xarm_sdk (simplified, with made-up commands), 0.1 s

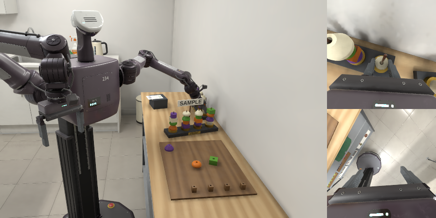R 331 -294 318, 0 0 -100, 0 -100 0, 110. L 266 761 57, 31 49 -81, 85 -53 0, 35. Base. Camera 993 -640 702, -57 73 -38, 78 62 3
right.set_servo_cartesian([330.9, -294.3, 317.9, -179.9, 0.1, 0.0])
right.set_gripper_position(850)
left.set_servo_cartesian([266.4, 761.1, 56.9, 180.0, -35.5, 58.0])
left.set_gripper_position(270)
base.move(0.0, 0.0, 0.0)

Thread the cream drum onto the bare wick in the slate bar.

right.set_servo_cartesian([331.6, -293.5, 317.9, -179.9, 0.1, 0.0])
left.set_servo_cartesian([266.7, 760.5, 53.8, 180.0, -35.1, 57.9])
left.set_gripper_position(0)
base.move(0.0, 0.1, 0.0)
